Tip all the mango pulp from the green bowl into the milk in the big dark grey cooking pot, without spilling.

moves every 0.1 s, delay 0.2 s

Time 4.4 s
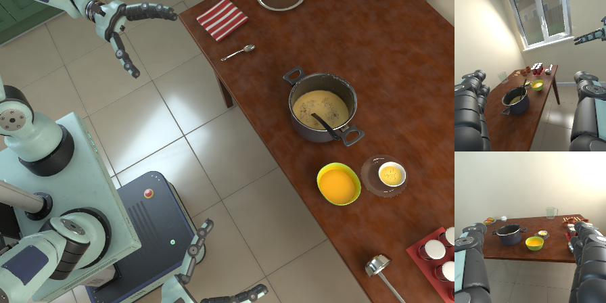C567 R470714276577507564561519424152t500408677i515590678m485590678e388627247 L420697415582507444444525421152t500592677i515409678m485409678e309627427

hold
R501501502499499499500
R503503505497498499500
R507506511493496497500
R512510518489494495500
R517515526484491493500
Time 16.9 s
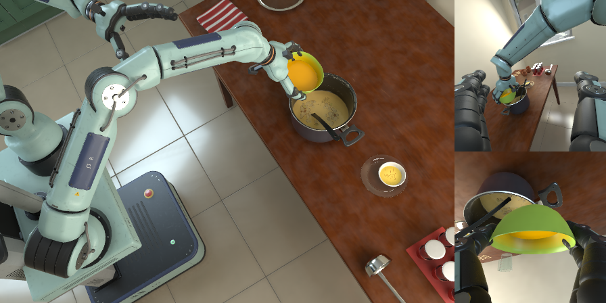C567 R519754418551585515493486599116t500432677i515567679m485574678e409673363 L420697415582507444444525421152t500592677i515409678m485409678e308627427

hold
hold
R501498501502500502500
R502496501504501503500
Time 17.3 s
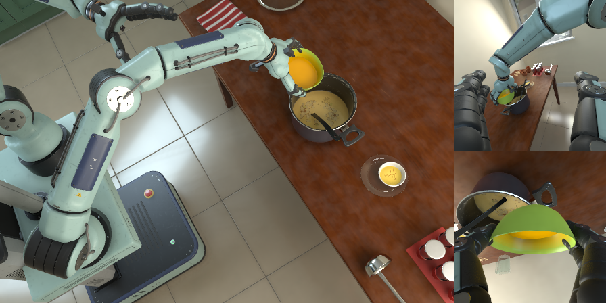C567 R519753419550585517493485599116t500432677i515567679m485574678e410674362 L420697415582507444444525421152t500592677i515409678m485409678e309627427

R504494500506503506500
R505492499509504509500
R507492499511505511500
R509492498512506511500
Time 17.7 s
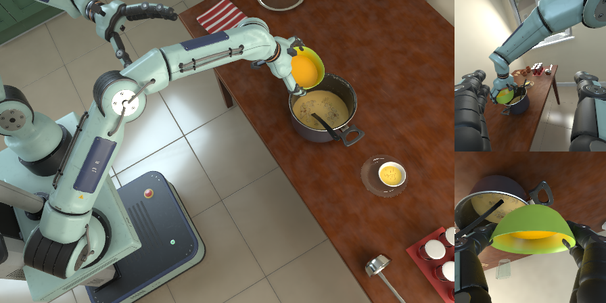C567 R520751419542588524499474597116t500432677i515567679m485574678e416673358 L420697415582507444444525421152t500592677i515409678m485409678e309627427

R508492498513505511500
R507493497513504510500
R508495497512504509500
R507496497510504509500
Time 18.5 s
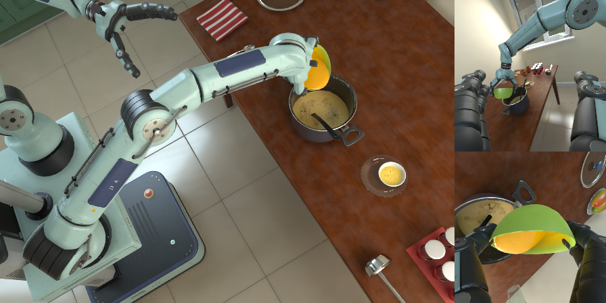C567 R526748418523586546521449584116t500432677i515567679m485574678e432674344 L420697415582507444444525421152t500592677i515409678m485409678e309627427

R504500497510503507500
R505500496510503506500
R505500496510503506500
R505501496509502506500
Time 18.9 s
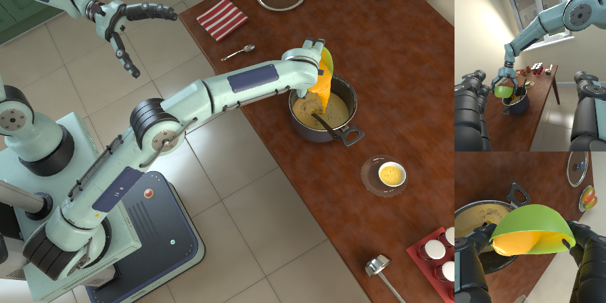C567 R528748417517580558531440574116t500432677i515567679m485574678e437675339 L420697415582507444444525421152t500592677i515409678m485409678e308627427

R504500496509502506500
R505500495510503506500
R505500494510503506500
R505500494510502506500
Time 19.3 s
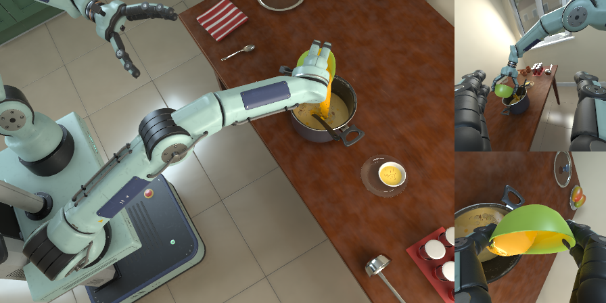C567 R530748415513573568540434564116t500432677i515567679m485574678e442677333 L420697415582507444444525421152t500592677i515409678m485409678e308627427

R504499495510502506500
R504499494511502507500
R505499493511502507500
R506498492512503506500
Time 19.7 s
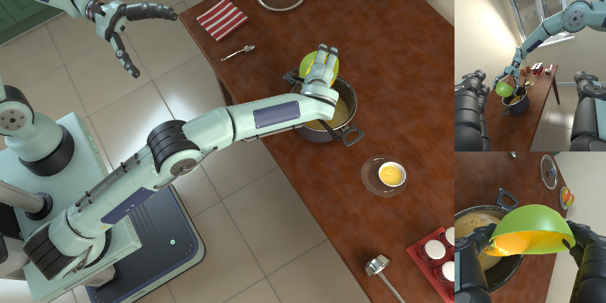C567 R531748414509564576547430554116t500432677i515567679m485574678e446679327 L420697415582507444444525421152t500592677i515409678m485409678e308627427

R505496492512503506500
R505494491513502507500
R506493490514502508500
R507493488515502508500
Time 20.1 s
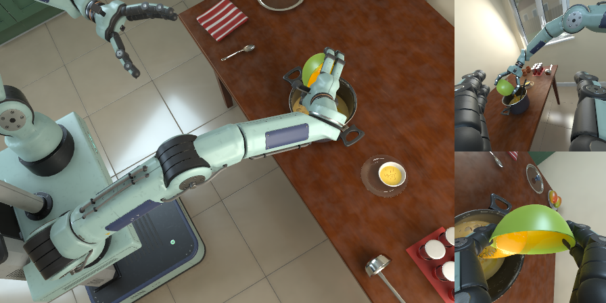C567 R534746410506549587557427537116t500432677i515567679m485574678e451682320 L420697415582507444444525421152t500592677i515409678m485409678e308627427

R506492488515502508500
R506493488515502507500e510513484
R506495488516502507500e509515486
R506497487516502507500e511519485
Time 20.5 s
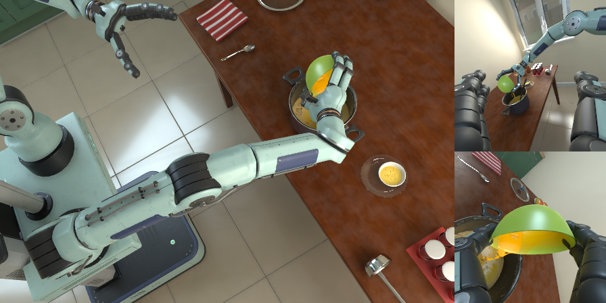C567 R536742406505532594565427522116t500432677i515567679m485574678e456686312 L420697414582507444444525421152t500592677i515409678m485409678e309627427

R506499488514501507500
R505498490512501506500
R503499493509500504500
R501500496506500502500
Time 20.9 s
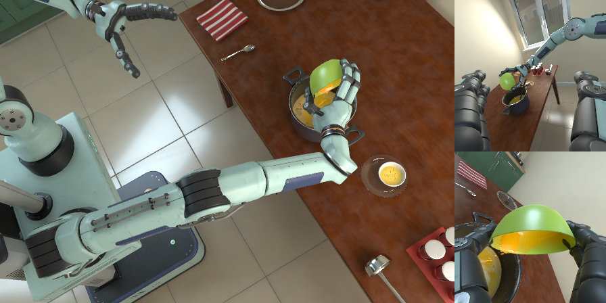C567 R539741401505513599572431506116t500432677i515567679m485574678e459694307 L420697414582507444444525421152t500592677i515409678m485409678e309627427

R500500498503500501500
hold
R500500500
hold
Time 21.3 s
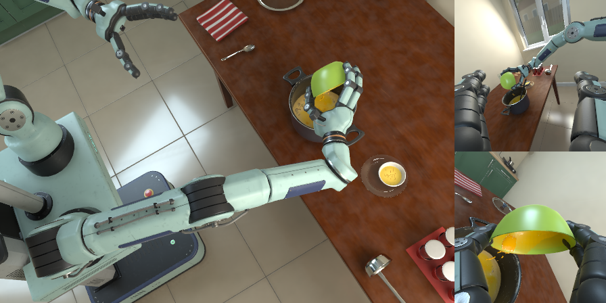C567 R539741400505508600574432502116t500432677i515567679m485574678e460696305 L420697415582507444444525421152t500592677i515409678m485409678e309627427

hold
hold
hold
hold
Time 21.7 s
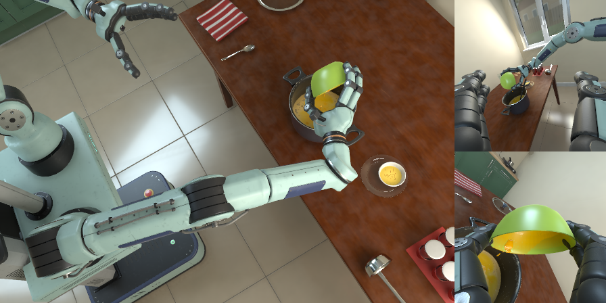C567 R539741400505508600574432502116t500432677i515567679m485574678e460697305 L420697415582507444444525421152t500592677i515409678m485409678e309627427

hold
hold
hold
hold
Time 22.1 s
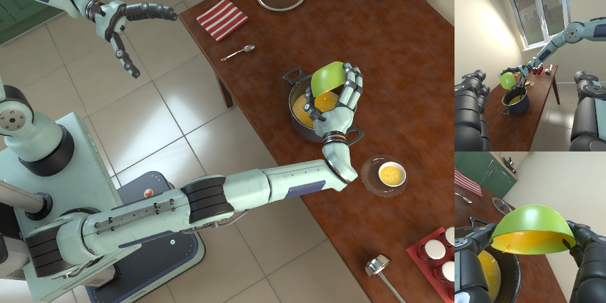C567 R539741400505508600574432502116t500432677i515567679m485574678e460697305 L420697415582507444444525421152t500592677i515409678m485409678e309627427

hold
hold
hold
hold
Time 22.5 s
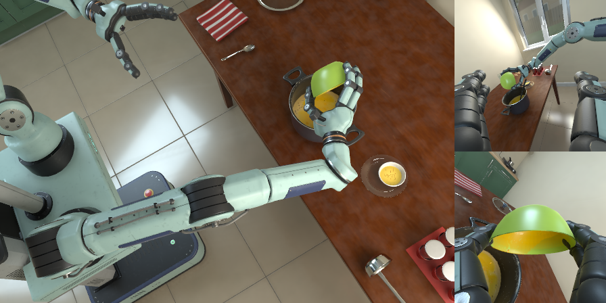C567 R539741400505508600574432502116t500432677i515567679m485574678e460697305 L420697415582507444444525421152t500592677i515409678m485409678e309627427

R499500500498500499500
R499501501495499498500
R498501501490498495500
R497502501485498493500
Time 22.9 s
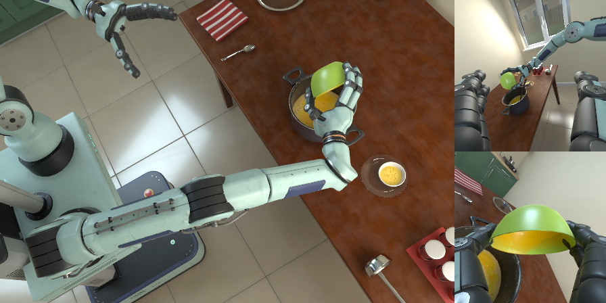C567 R539741400504513599572431506116t500432677i515567679m485574678e460695306 L420697414582507444444525421152t500592677i515409678m485409678e309627427

R495501500480498491500
R492502499477497489500
R491503497475496487500
R489504496474496486500
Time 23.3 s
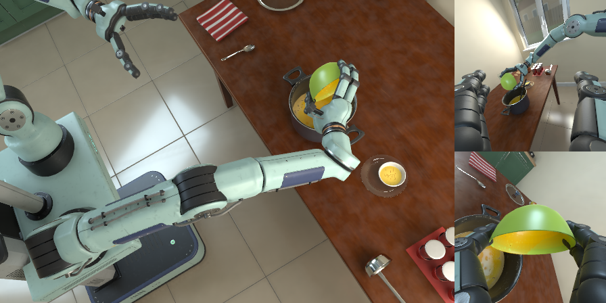C567 R537743400504536593563427526116t500432677i515567679m485574678e456685310 L420697415582507444444525421152t500592677i515409678m485409678e309627427

R487504493473496486500
R484505490473496486500e471463525
R482506486474495485500e467463524
R480507482474495484500e465464523
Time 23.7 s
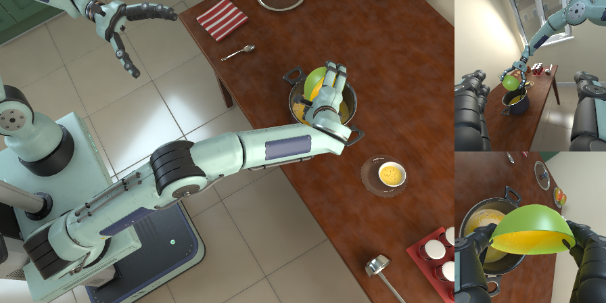C567 R532746397509566574545431556116t500432677i515567679m485574678e446670318 L420697415582507444444525421152t500592677i515409678m485409678e309627427

R479509477474495484500e463465521
R478511473475495484500e462468521
R479514468476494484500e462472520
R480518463476494484500e463478520
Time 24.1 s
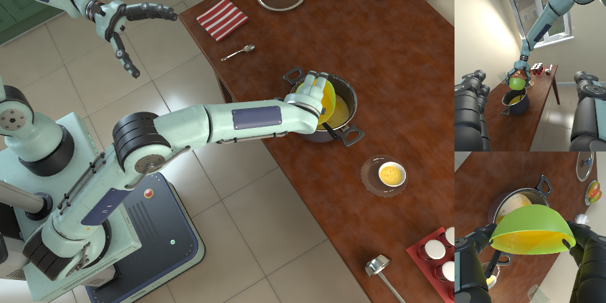C567 R524750387523584549525447581116t500432677i515567679m485574678e431655326 L420697415582507444444525421152t500592677i515409678m485409678e309627427

R484522459476495483500e468484519
R490525456478495483500e475491518
R498529454480495484500e486500516
R506533452481496486500
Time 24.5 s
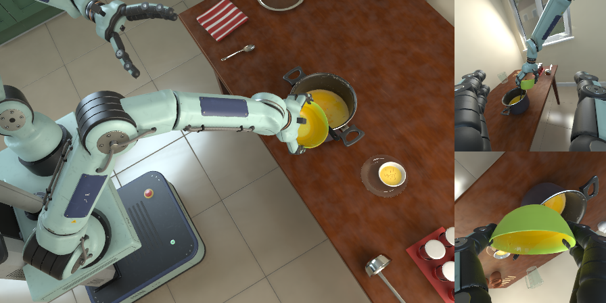C567 R518760367544587521506474596116t500432677i515567679m485574678e419647332 L420697415582507444444525421152t500592677i515409678m485409678e309627427

R516536455484497488500
R524537459487497489500
R529538463491498491500
R531537469494499494500
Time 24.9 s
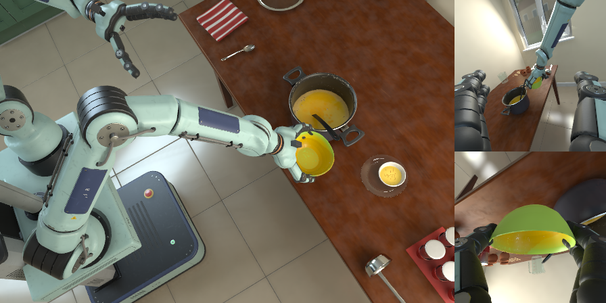C567 R525772351557582507498493600116t500432677i515567679m485574678e423653335 L420697415582507444444525421152t500592677i515409678m485409678e309627427

R531534477496499496500
R528531483497499497500
R522526488
R516522492
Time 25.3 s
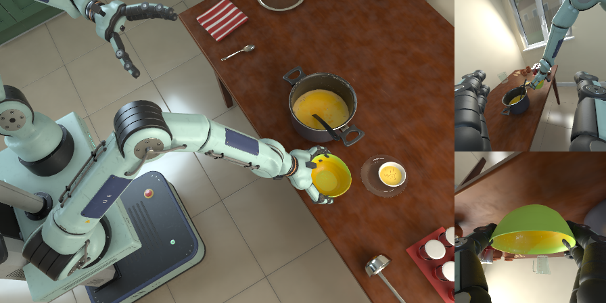C567 R538786340562578502496500600116t500432677i515567679m485574678e436665332 L420697415582507444444525421152t500592677i515409678m485409678e308627427

R511517495
R507513498
R503508500
R501504499
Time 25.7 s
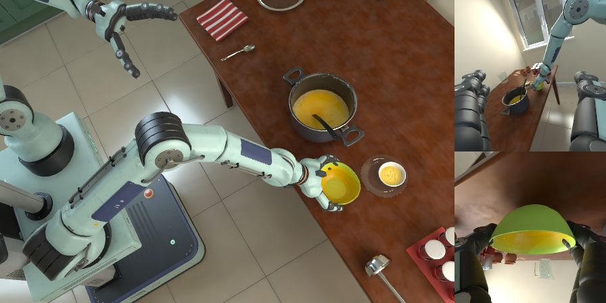C567 R543794338563578502496500600116t500432677i515567679m485574678e441672330 L420697415582507444444525421152t500592677i515409678m485409678e308627427

hold
R500501500m500489501
hold
R500501500
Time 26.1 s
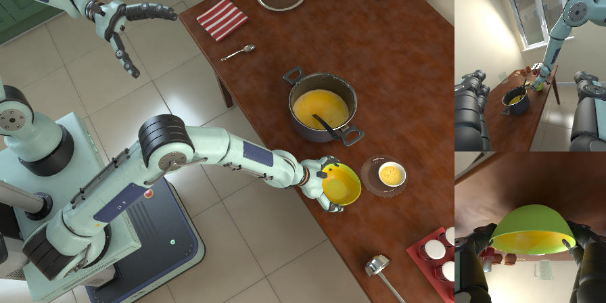C567 R543794338563578502496500600116t500432677i515567679m485573678e442673330 L420697415582507444444525421152t500592677i515409678m485409678e309627427

hold
Rt500508500i500493500m500493501
Rt500503500i500498500m500497501
R500501500t500499500i500501500m500500501
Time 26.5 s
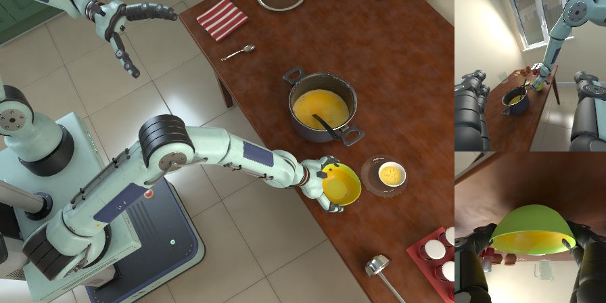C567 R543795338563578503496500600116t500432677i515567679m485573678e442673329 L420697415582507444444525421152t500592677i515409678m485409678e309627427

Rm500501500
Ri500501500
Rt500499500i500501500m500501500
Rt500497500i500503500m500502500
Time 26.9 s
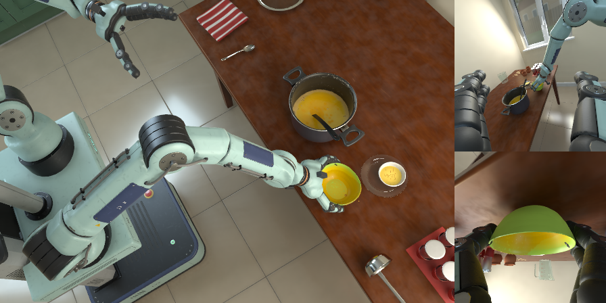C567 R543795338563578503496500600120t500430677i515569678m485576677e442673329 L420697415582507444444525421152t500592677i515409678m485409678e309627427

Rt500493500i500508500m500506500
Rt500488500i500511500m500509500
Ri500512500m500509501
Rt500491500i500511499m500507500
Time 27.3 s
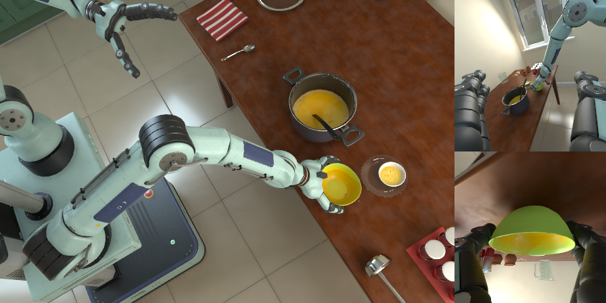C567 R543795338563578502496500600134t500423677i515576679m485582677e442673330 L420697415582507444444525421152t500592677i515409678m485409678e309627427

Rm500502500
Rt500495500i500503500
hold
hold
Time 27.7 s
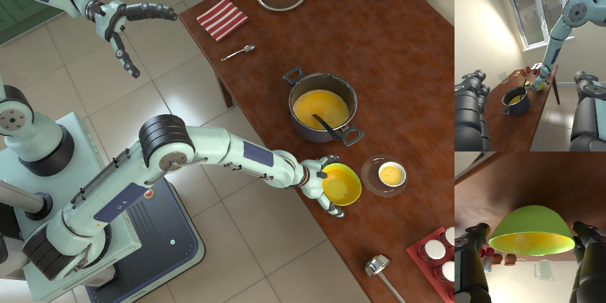C567 R543795338563578502496500600151t500413677i515587678m485588678e442673330 L420697415582507444444525421152t500592677i515409678m485409678e309627427

hold
hold
R497496500
R494492500
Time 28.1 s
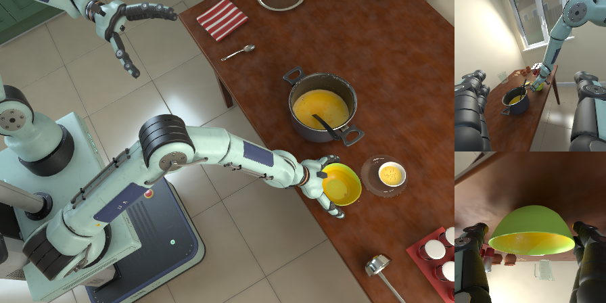C567 R543795338563578502496500600152t500411677i515587678m485587678e442673330 L420697415582507444444525421152t500592677i515409678m485409678e309627427

R488484500
R482478499
R477472498
R474468498
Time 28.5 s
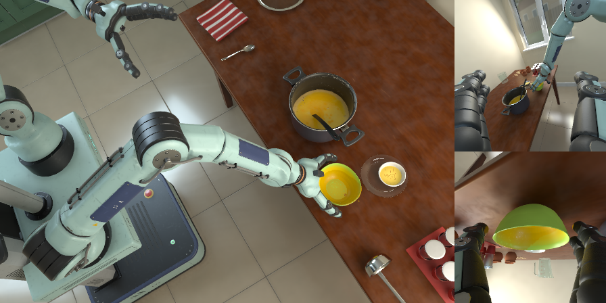C567 R538789338563578503496500600152t500411677i515587678m485587678e438666329 L420697415582507444444525421152t500592677i515409678m485409678e309627427

R472467499
R473467499
R475470500
R479475500
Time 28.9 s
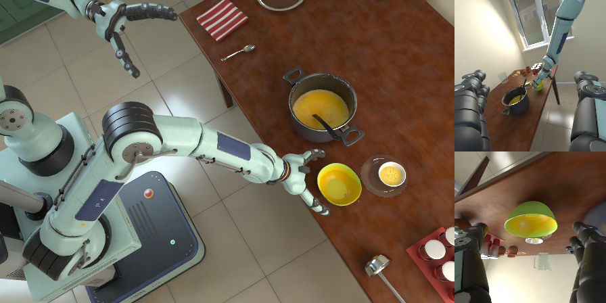C567 R527775337563578503496500600152t500411677i515587678m485587678e427653328 L420697415582507444444525421152t500592677i515409678m485409678e309627427

R485483499
R491489499
hold
R499499500
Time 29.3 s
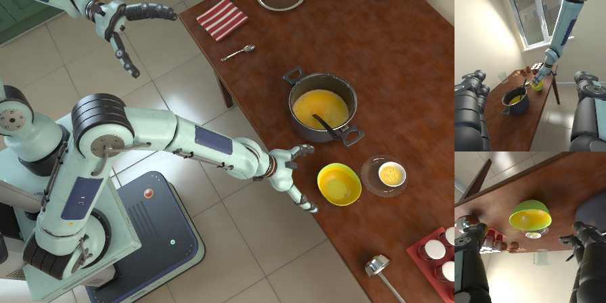C567 R520767337563578503496500600152t500411677i515587678m485587678e419646328 L420697415582507444444525421152t500592677i515409678m485409678e309627427

R500500500
hold
hold
hold
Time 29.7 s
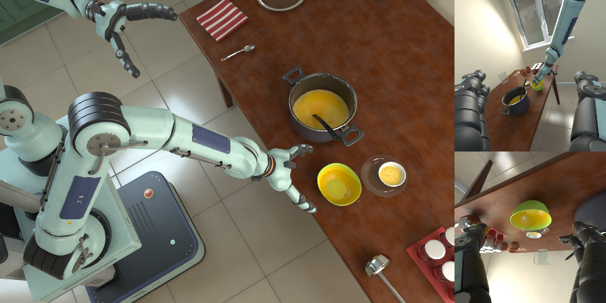C567 R520767337563578502496500600152t500411677i515587678m485587678e419645329 L420697415582507444444525421152t500592677i515409678m485409678e309627427

hold
hold
hold
hold
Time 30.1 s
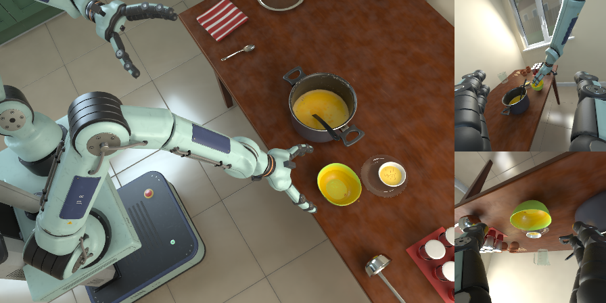C567 R520767337563578502496500600152t500411677i515587678m485587678e419645329 L420697415582507444444525421152t500592677i515409678m485409678e309627427

hold
hold
hold
hold
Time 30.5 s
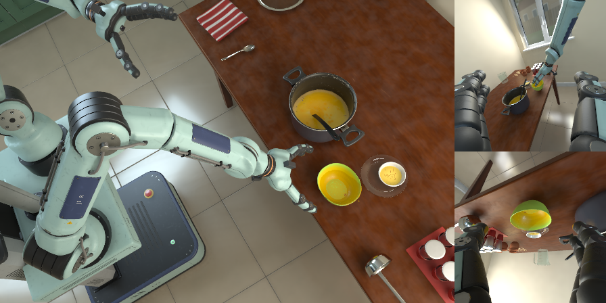C567 R520767337563578502496500600152t500411677i515587678m485587678e419645329 L420697415582507444444525421152t500592677i515409678m485409678e309627427

hold
hold
hold
hold
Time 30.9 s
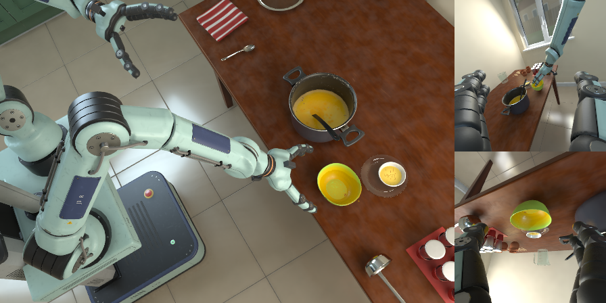C567 R520767337563578502496500600152t500411677i515587678m485587678e419645329 L420697415582507444444525421152t500592677i515409678m485409678e309627427

hold
hold
hold
hold
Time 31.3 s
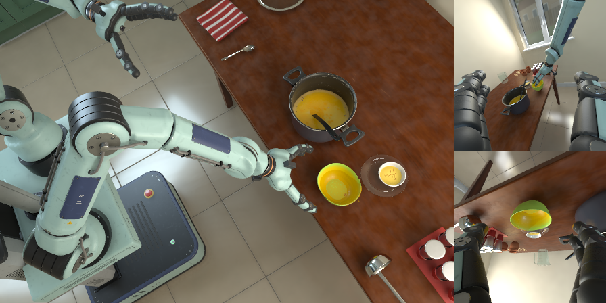C567 R520767337563578502496500600152t500411677i515587678m485587678e419645329 L420697415582507444444525421152t500592677i515409678m485409678e309627427

done
